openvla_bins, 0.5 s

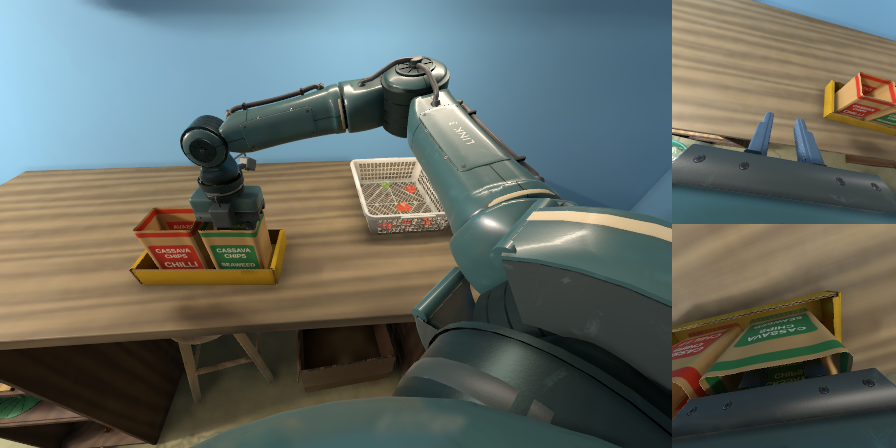R -190 37 504, -1 77 64, 100 0 1, 38. L -522 55 297, -2 6 100, 100 -3 2, 30. Base. Head -41 40. Camera 410, 0 -77 -64

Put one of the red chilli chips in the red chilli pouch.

138 79 91 128 128 128 117 128 128 128 128 128 128 69 128 128 128 128 128
